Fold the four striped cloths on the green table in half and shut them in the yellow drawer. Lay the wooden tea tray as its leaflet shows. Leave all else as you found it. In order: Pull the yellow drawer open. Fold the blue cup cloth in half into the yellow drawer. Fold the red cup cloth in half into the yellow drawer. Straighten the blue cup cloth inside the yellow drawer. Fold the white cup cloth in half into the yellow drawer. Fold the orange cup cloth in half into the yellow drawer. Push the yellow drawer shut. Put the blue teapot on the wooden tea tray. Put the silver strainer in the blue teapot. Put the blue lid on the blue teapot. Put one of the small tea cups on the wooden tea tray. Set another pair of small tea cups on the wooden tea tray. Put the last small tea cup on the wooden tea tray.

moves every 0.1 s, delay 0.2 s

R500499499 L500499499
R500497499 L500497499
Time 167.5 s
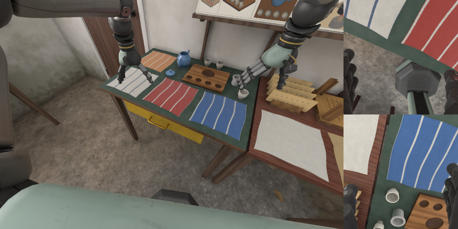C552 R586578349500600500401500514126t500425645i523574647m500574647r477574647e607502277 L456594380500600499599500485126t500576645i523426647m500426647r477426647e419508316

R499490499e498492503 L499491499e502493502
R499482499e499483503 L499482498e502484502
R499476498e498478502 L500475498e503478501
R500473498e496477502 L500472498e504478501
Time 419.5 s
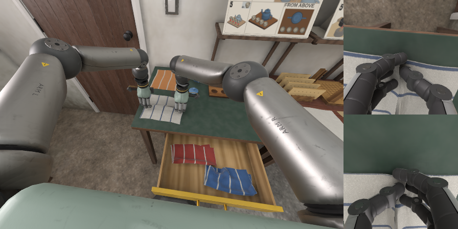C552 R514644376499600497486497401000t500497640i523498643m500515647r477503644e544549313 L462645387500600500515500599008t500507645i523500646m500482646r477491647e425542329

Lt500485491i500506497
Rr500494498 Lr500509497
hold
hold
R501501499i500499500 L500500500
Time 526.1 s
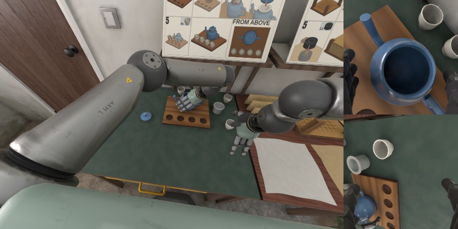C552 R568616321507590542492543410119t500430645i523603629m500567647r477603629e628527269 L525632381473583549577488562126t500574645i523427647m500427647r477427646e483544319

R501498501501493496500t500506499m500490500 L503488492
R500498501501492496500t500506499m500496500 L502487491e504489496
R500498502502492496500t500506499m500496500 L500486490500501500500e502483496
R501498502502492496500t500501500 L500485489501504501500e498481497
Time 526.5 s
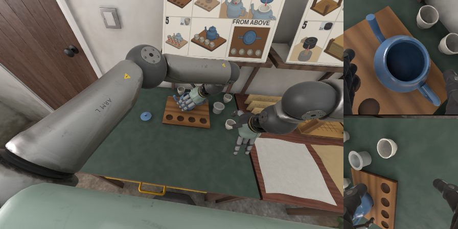C552 R569616322507589545505545411095t500441645i523603629m500553647r477603629e629528268 L527627377473583549577488562126t500574645i523427647m500427647r477427646e483539318

R501499502502491496500t500502501i500498501m500488500r500499501 L499484488501506501500e496480498
R501499503502491495500t500499500i500499500m500499500r500500499 L499484487501507501500e495480498
R501499503502491495500t500503500i500500499 L498486487501507502500e496482497
R501498504502491495500t500504500r500501499 L498489488501507502500e495484497
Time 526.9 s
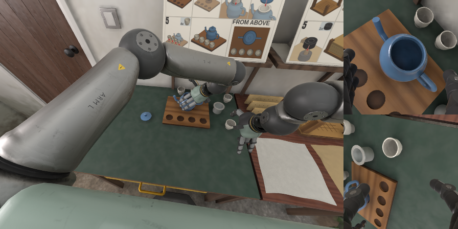C552 R570615323506588548518546413089t500443645i523602630m500550647r477602629e630529266 L527621374475582552581488558126t500574645i523427647m500427647r477427646e482532317

R502498504502491495500i500501500r500502498 L497493488501508502500e494486498
R501498504502490495500t500503500i500501500 L494496488501508501500e493486499
R500499505502490495500r500504497 L491497488502508501500e490487500
R501499505502489495500 L488497489502508502500e488489501
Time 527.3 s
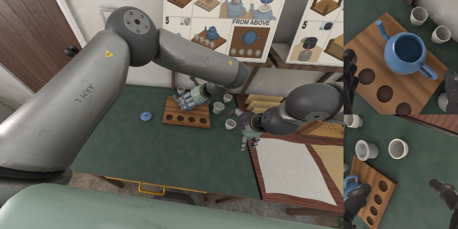C552 R571615325506586551533547418086t500446645i523602629m500550647r477600632e631530265 L527617369479580556587490548126t500574645i523427647m500427647r477427646e479524316

R501499505502489495500r500503497 L484498489502508502500e486490502
R501499506502490495500r500501499 L482498490502508502500
R501499506502490495500i500501499 L480498490501509501500
R500498507502489494500 L477498490501509501500
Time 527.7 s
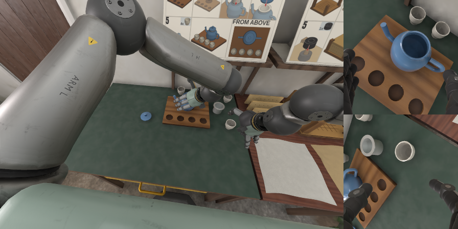C552 R572615328504584554550545426085t500448645i523602630m500550647r477603629e633532262 L522616364484578561593490536126t500574645i523427647m500427647r477427646e473518317

R500498507502488494500 L475498491502509502500
R500499507502489495500 L474499492502508502500
R501499507502489495500i500502498 L474499492502508502500
R501499508503489494500 L473499492502509502500
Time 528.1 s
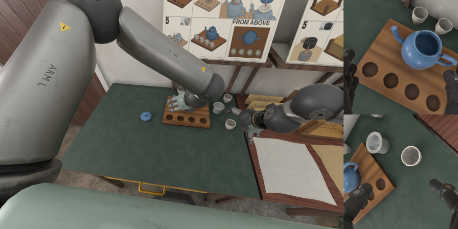C552 R573615331501582557565542437085t500448645i523601630m500550647r477603629e635535260 L513615361491576564597492523126t500574645i523427647m500427647r477427646e464514318

R501499508503489494500 L473499493502509502500
R500499508502489495500 L474499494502509502500
R501499508502489495500 L475499495502509502500e469501504
R501499507502489494500 L477499495502508501500
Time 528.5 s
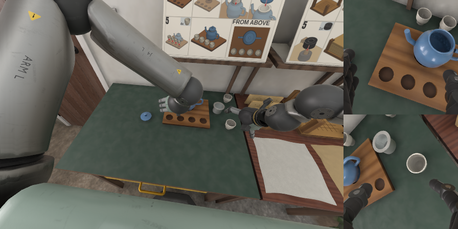C552 R574615335499580559578538450085t500448645i523601631m500550647r477603629e636537257 L502615358498574567599494510126t500574645i523427647m500427647r477427646e452511319

R500499508502489494500 L478500496502507501500
R500499508503489495500 L478501496502506501500
R501500508504490495500e502503495 L479502496501505501500
R500501508505490494500e501503498 L480502497501504500500
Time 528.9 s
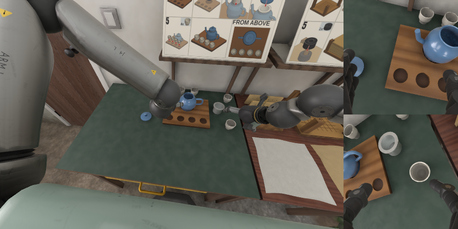C552 R574615339495579561588532465085t500448645i523601631m500550647r477603629e637539255 L492615357505572570600496497126t500574645i523427647m500427647r477427646e440511321

R499502510506490494500e502505497 L480503497501504500500e466514502
R499504510506491495500 L481505497501504500500e460523504
R500505510505492495500 L481506497501505500500e457526501
R500505510505492495500 L481506498502505501500e457527498
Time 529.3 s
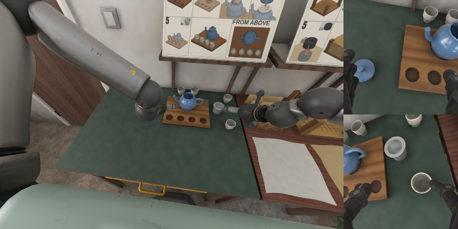C552 R575616344492575565595526481085t500448645i523601631m500550647r477603629e638541254 L484616356509570570599497490126t500574645i523427647m500427647r477427646e427513321

R499505510505491495500 L481506498501504501500e456529495
R499506510505491495500 L482506498501504500500e455531491
R499506510505492496500 L482507498501504500500e456529487
R498508510505492496500 L482508498501504500500
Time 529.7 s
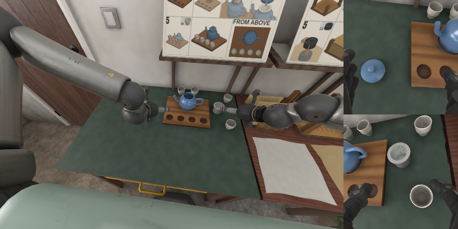C552 R575618348489571569598519495085t500448645i523601631m500550647r477603629e639543252 L476619355513569571599498483126t500574645i523427647m500427647r477427646e409524320

R498507510505493496500 L484507498501504500500
R499507510504493496500 L485507498501504500500e461526477
R499507510504493496500 L486507499501504500500e462528474
R498506510504493496500 L485507500501503500500e468523475
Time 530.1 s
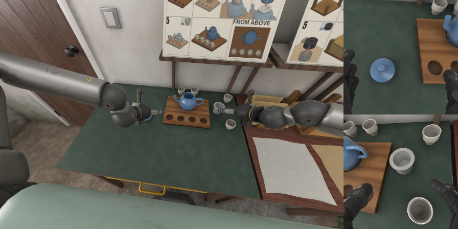C552 R575622354485567573599512509085t500448645i523601631m500550647r477603629e639547253 L468623355518568571597499477126t500574645i523427647m500427647r477427646e387537311

R499506509504494496500 L486506500501503500500
R500507508504494497500 L488506499501503500500
R500506508504494497500 L488506499501503500500
R500505508503495497500 L489506500501503500500
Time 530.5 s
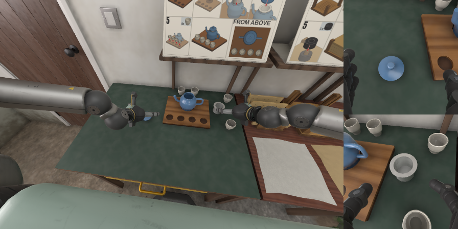C552 R575624358482564575598505519085t500448645i523601631m500550647r477603629e639548255 L463626355520568571596499473126t500574645i523427647m500427647r477427646e377544303

R499503506502496498500 L490505500501503500500
R499502503
R500500500501499499500
hold
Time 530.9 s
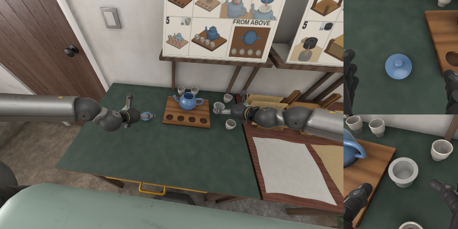C552 R575627362479562576596500527085t500448645i523601631m500550647r477603629e638550257 L458628356523567571595500469126t500574645i523427647m500427647r477427646e369549294

hold
hold
hold
hold
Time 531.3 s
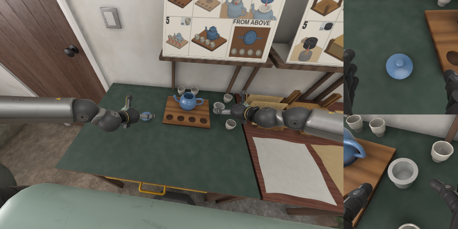C552 R575627362479561576596499527085t500448645i523601631m500550647r477603629e638550257 L458628356523567571595500469126t500574645i523427647m500427647r477427646e368549294

L500500500
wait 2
L500499499
hold
Li500497499r500496499
Lt500501500i500488494r500487495
Li500482491m500499500r500484492
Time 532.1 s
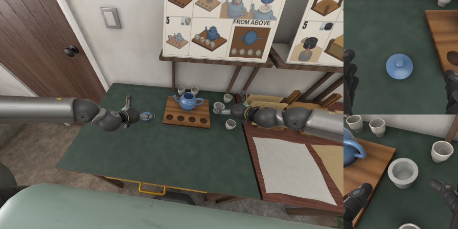C552 R575627362479561576596499527085t500448645i523601631m500550647r477603629e638550257 L458629356523567571595500469126t500574645i523427647m500427647r477427646e369549294

Lt500501500i500476486r500483490
Li500483489r500487491
Li500488491r500487491
hold
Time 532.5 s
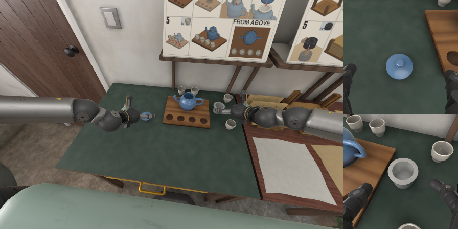C552 R575627362479561576596499527085t500448645i523601631m500550647r477603629e638550257 L458629356523567571595500469126t500575645i523406636m500426646r477410639e369549294

hold
R499502501i500502498m500499500 Lt500499500i500496497m500501500r500496497
R498504503t500501500m500498500 Lt500495500m500505500
R499506505t500507500i500500499m500489500r500497503 Lt500492500m500508500
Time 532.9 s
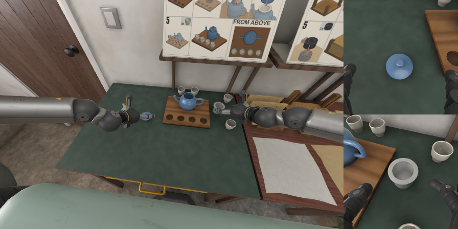C552 R575627362479561576596499527085t500448645i523601631m500550647r477603629e638550257 L458629356523567571595500469126t500576645i523399631m500426646r477400631e369549294

R499506506500500501500t500503500i500502498m500498500r500499500 Lt500490500m500510500
R498507507t500507500i500501499m500491500r500498502 Lt500489500m500510500
R498508507t500499500i500504496m500504500r500501499 Lt500491500m500511500
R498508507r500503497 Lt500492500m500511500
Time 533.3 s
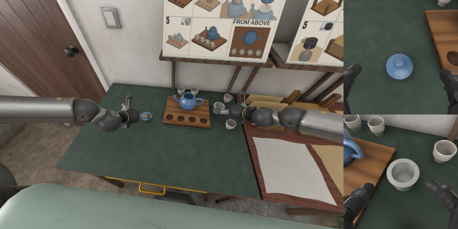C552 R574630365478561576596500527076t500451645i523599633m500545647r477601631e637551260 L458629356523567571595500469114t500567645i523398629m500435647r477397629e369549294

R498508508r500503497 Lt500494500m500511500
R498508508i500502498 Lt500494500m500511500
R498508508r500503497 Lt500494500m500511500
R498508507500501500500 Lt500493499m500512500
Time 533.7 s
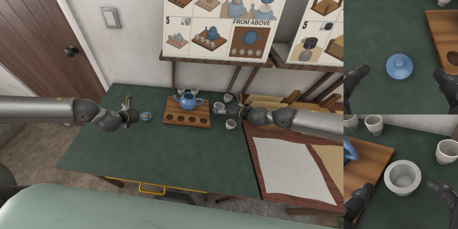C552 R573634369478561576596500528079t500451645i523599633m500547647r477600631e635552264 L458629356523567571595500469092t500558646i523397629m500448647r477398629e369549294

R498508507i500502498 Lt500492499m500512500
R499507506 Lt500491500m500512500
R499507506 Lt500491500m500512500
R499506505 Lt500491500m500505500
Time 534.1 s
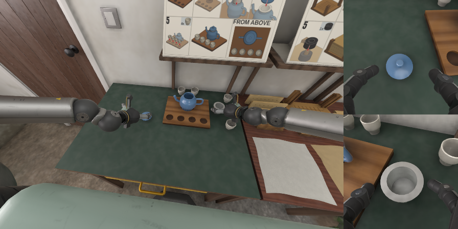C552 R573638372479561576596500527079t500451645i523597634m500548647r477600631e633554268 L458629356523567571595500469072t500551645i523397629m500461647r477398629e369549294

R499504504 Lt500491500m500505500
R499502502 Lt500491500m500503500
Lt500490500
Lt500489500
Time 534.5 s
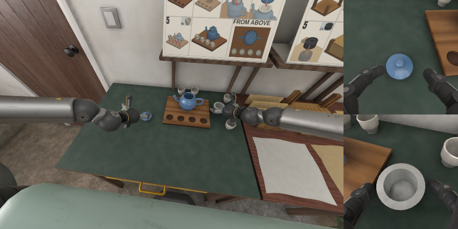C552 R572641375479561576596500527080t500451645i523596635m500548647r477600631e632555271 L458629356523567571595500469054t500542645i523397629m500469647r477398629e369549294

Lt500495499i500501501m500509498
Lt500499500i500500499m500501500
Rt500501500i500507494m500499500r500503498 Lt500498500i500500499
Rt500505500m500495500 Lt500497500i500499499
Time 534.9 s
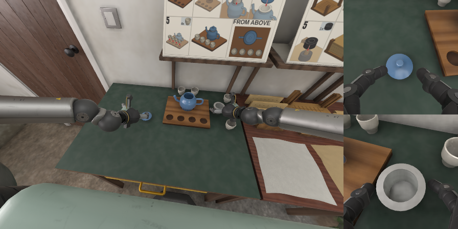C552 R572641375479561576596500527080t500451645i523596635m500548647r477600631e631556271 L458629356523567571595500469040t500533645i523398629m500475646r477398629e369549294

Rt500508500m500492500
Rt500511500m500489500 Li500500501
Rm500488500 Li500501501m500499500
Rt500507500m500488500 Li500501501
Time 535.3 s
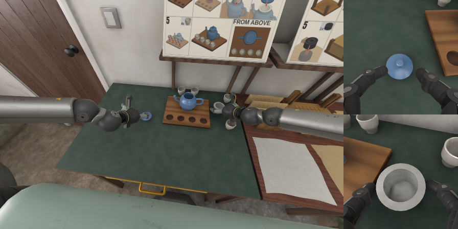C552 R572641375479561576596500527070t500455645i523601631m500543647r477602630e631556271 L458629356523567571595500469040t500531645i523397628m500473647r477398629e369549294

Rt500508500m500494500
Rt500506500m500495500 Li500498498
Rm500496500
Rt500502499i500501499m500494499r500499501
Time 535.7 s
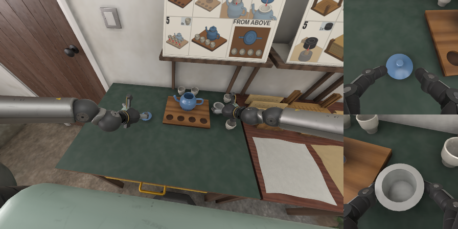C552 R572641375479561576596500527051t500463645i523601630m500532647r477602629e631556271 L458629356523567571595500469040t500530645i523400631m500472647r477398629e369549294

Rt500505498i500499501m500489497r500496503
Rt500508498i500495504m500484496r500494505
Ri500493506m500486496r500494505 Li500497497
Rt500509499i500492506m500486497r500494505
Ri500494505r500494505
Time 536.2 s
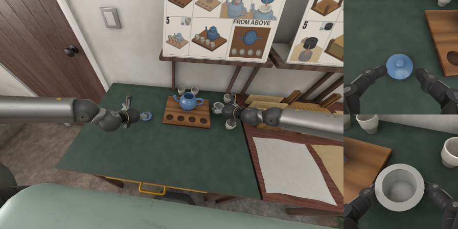C552 R572641375479561576596500527048t500464645i523600632m500530646r477599632e631556271 L458629356523567571595500469040t500530645i523399631m500472647r477398629e369549294

Ri500494504r500493505
Ri500494504r500493504
Rr500493504
Ri500495503r500493504
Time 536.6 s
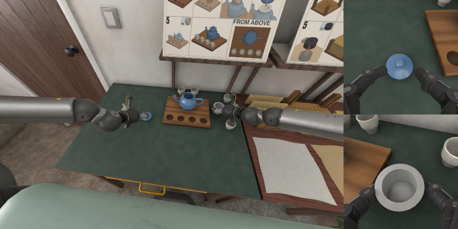C552 R572641375479561576596500527048t500465645i523592638m500530646r477593637e631556271 L458629356523567571595500469040t500530645i523400631m500472647r477398629e369549294

R500498499r500493504
R500494499r500493504e499495502
R500489499i500497501
R499486498
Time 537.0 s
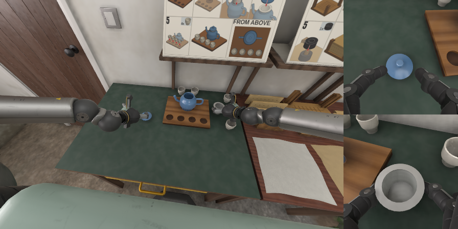C552 R572641375479562576596500527048t500465645i523586642m500530646r477584642e631556271 L458629356523567571595500469040t500530645i523400631m500472647r477398629e369549294

R500485498i500497501r500498501
R500484498i500496502
R500483498i500495502
R499483498
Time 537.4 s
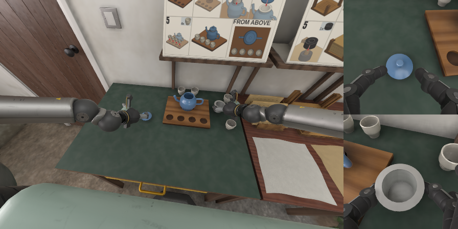C552 R572636375479561576596500527048t500465645i523583643m500530646r477580645e632552270 L458629356523567571595500469040t500530645i523400631m500472647r477398629e369549294

R497482497
R494481496
R492480497
R489481497
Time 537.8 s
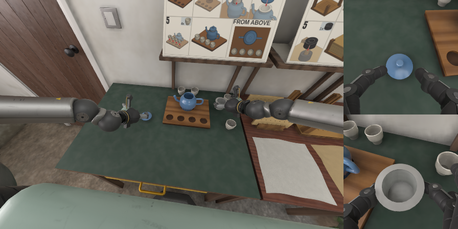C552 R572629374479561576596500527048t500465645i523578645m500530646r477579645e633550268 L458629356523567571595500469040t500530645i523400631m500472647r477398629e369549294

R487482497
R485483498
R485485499
R484488500500498500500e493490510
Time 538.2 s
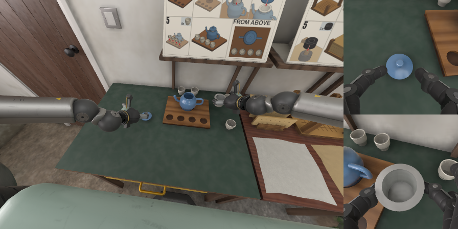C552 R567621373479561576596500527048t500465645i523578645m500530646r477579645e633546268 L458629356523567571595500469040t500530645i523400631m500472647r477398629e369549294

R483489502500497500500
R481490503500496500500
R481492504500496500500
R481494504500497500500
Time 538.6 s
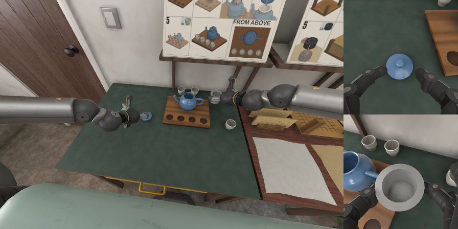C552 R560616374477561575596500529048t500465645i523578645m500530646r477579645e630543272 L458629356523567571595500469040t500530645i523400631m500472647r477398629e369549294

R482496503500498500500
R482498503
R483499504
R484499504
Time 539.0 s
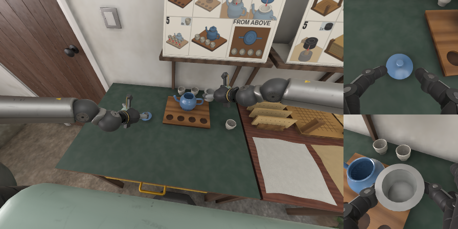C552 R552613376474562574594500533048t500465645i523578645m500530646r477579645e627541277 L458629356523567571595500469040t500530645i523400631m500472647r477398629e369549294

R485499503
R485499503
R487499503
R488499502
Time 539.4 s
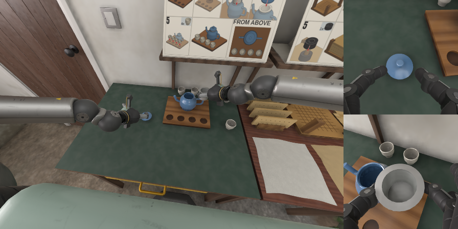C552 R545613378473562574594500534048t500465645i523578645m500530646r477579645e622541283 L458629356523567571595500469040t500530645i523400631m500472647r477398629e369549294

R489498502
R493498501
hold
hold
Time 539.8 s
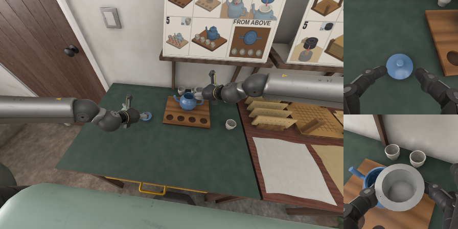C552 R539613379473562574594500533048t500465645i523578645m500530646r477579645e619541287 L458629356523567571595500469040t500530645i523400631m500472647r477398629e369549294

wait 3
R501499499
hold
R501499499
hold
hold
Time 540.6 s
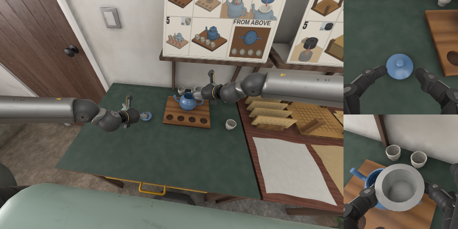C552 R539613380473562574594500534048t500465645i523578645m500530646r477579645e618541287 L458629356523567571595500469040t500530645i523400631m500472647r477398629e369549294

R497499500
R494499501
R491499501
R491499502
R490499502
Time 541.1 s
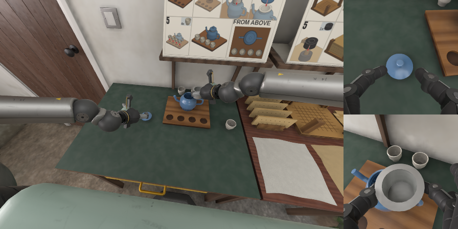C552 R537613380473562574594500534048t500465645i523578645m500530646r477579645e617541288 L458629356523567571595500469040t500530645i523400631m500472647r477398629e369549294

R489499502
R489499502e489497509
R489499502
R489499502
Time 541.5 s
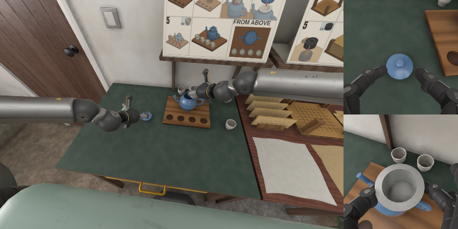C552 R532613382473562574594501534048t500465645i523578645m500530646r477579645e614541291 L458629356523567571595500469040t500530645i523400631m500472647r477398629e369549294

R490500502
R492501501
R494501501
R497500500
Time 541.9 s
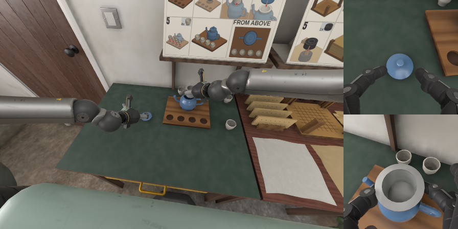C552 R528613383473562574594500533048t500465645i523578645m500530646r477579645e610540295 L458629356523567571595500469040t500530645i523400631m500472647r477398629e369549294

hold
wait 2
R500500499
R500502499
R500504499
